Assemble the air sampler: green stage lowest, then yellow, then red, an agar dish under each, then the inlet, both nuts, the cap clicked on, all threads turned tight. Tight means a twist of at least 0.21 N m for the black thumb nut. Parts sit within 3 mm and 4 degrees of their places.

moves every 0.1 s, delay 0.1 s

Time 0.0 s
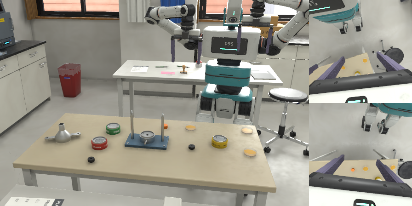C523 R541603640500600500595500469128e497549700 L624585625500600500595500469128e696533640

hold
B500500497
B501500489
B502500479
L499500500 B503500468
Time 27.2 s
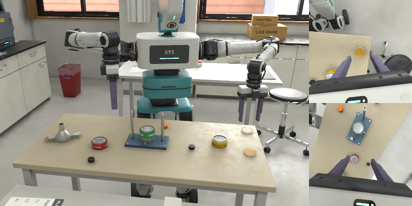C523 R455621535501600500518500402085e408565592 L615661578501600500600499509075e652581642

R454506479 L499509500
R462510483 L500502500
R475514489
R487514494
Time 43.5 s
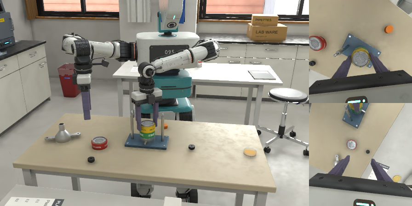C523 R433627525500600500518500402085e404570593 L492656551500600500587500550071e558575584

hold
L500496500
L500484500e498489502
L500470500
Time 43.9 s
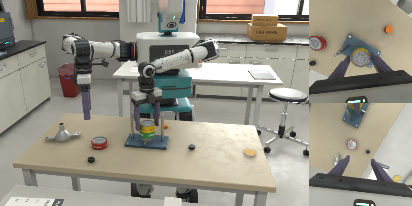C523 R433627524500600500518500402085e404570593 L492655551500600500587500550085e558575584

L500458500
L503451499
L511451498
L521461496e515479504
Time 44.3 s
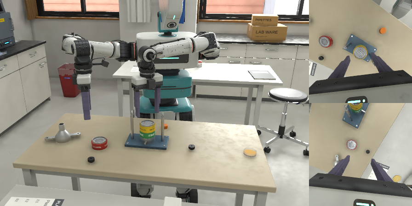C523 R433627525500600500518500402085e404570593 L493636551500600499587501550085e559567586

L535481493e529486500
L546500490e541494497
L550512489
L549517489
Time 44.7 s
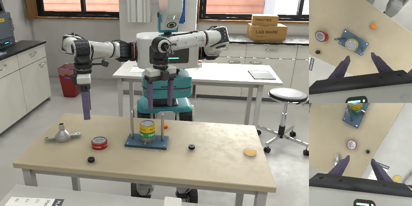C523 R433627524500600500518500402085e404570593 L509630547500600499587501550085e571560586

L548518489
L548518490501500499490e537506503
L548517490
L548517490
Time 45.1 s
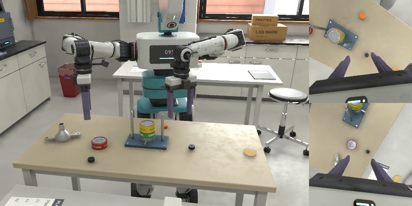C523 R433627525500600500518500402085e404570593 L530638543500600500587500550085e589563586

L549518490
L549518490e532509508
L548517489e529508509
L548517489e526509509
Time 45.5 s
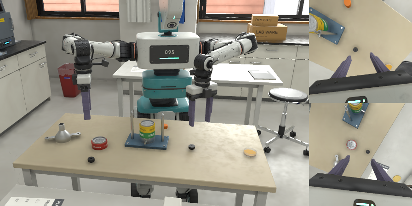C523 R433627524500600500518500402085e404570593 L551645539500600500587500550075e604568589

L548518489e525511510
L549517490e524512510
L548517490e521510510
L548517490
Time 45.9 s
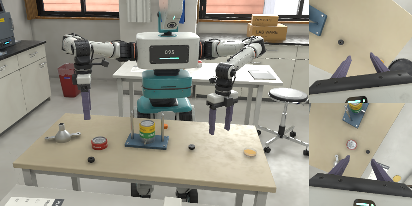C523 R433627524500600500518500402085e404570593 L573653534500600500587500550075e616572593

L548517489
L547518489
L544518490
L537517492
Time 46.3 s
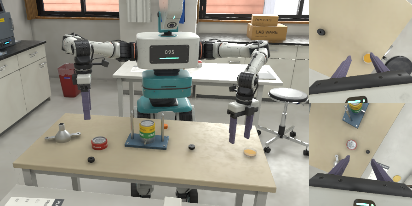C523 R433627525500600500518500402085e404570593 L593661530500600501587500550075e623578597

L526516495
L516513496e502505502
L507507498
hold
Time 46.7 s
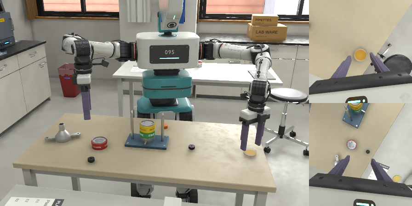C523 R433627525500600500518500402085e404570593 L603667528500600500587500550075e625583598

hold
L500500500
L500502500
L500509500
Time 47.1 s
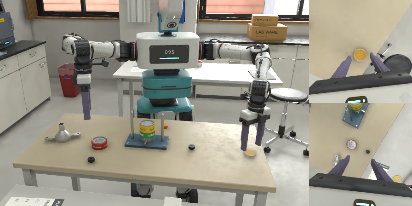C523 R433627525500600500518500402085e404570593 L603667528500600500587500550075e625582598

L499515500
L499514499
L500510500
hold
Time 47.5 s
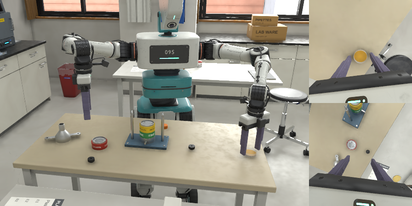C523 R433627524500600500518500402085e404570593 L603672527500600500587500550075e624585597

hold
hold
L499500499500500500475
hold
L500500500
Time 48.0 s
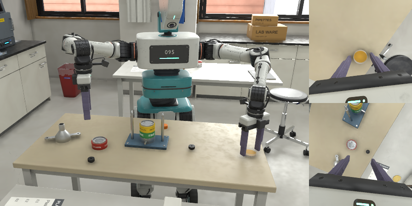C523 R433627525500600500518500402085e404570593 L603673527500600500587500550075e624586597

hold
hold
hold
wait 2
L493489502
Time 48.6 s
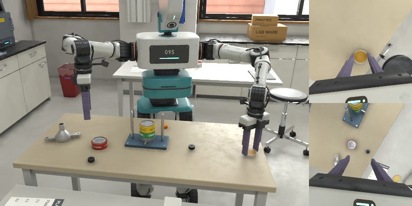C523 R433627525500600500518500402085e404570593 L603673528500600500587500550053e624586597

L484478504e499484501
L471472506
L461471508500500500500
L455472509
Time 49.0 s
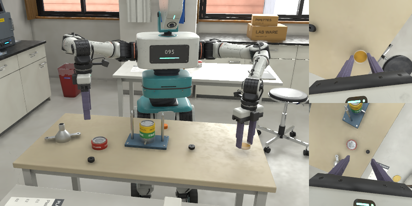C523 R433627525500600500518500402085e404569593 L594664529500600500587500550053e624580597

L454473510
L453475510e484485493
L453476510e481482493
L453476511
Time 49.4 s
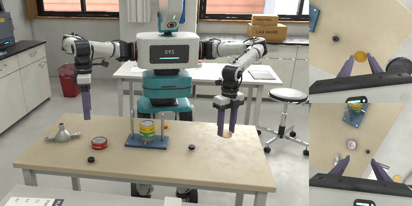C523 R433627525500600500518500402085e404570593 L574652534501600500587500550053e618574594

L452476511
L452477510
L452477510
L452478510e470486493
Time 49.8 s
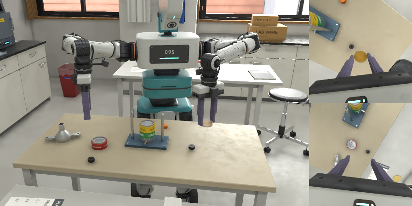C523 R433627524500600500518500402085e404570593 L553642538501600500587500550053e608567591

L452478510e467485494
L451480510e466488495
L451481510e465491496
L450483511e462493497
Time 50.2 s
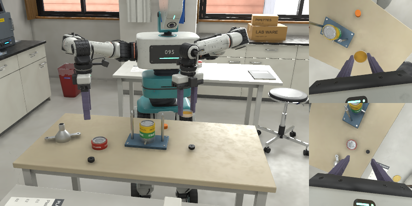C523 R433627525500600500518500402085e404569593 L532633542501600500587500550053e594562588

L449485510e460495498
L449490511e458497499
L449495511e457500501
L450506510e457506502
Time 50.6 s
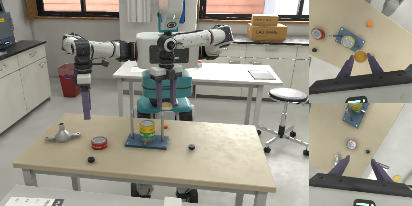C523 R433627525500600500518500402085e404569593 L510627547501600500587499550053e576559586

L454518509e462512502
L468531506e474516499
L482537503
L493534501
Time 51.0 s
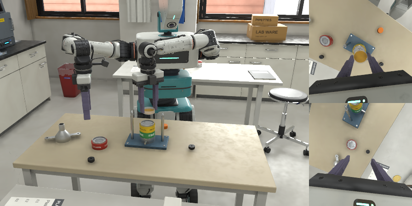C523 R432627525500600500518500402085e404569593 L493636550501600500587499550053e559564587

L498525500
L500513500
L501504500
hold
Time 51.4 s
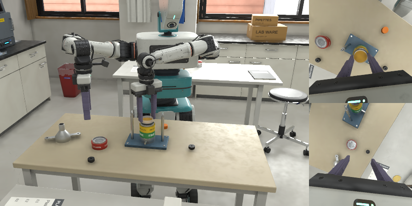C523 R433627524500600500518500402085e404569593 L492645551500600500587500550053e558570585

hold
L500500500
L500502500
L500504501
L500505501
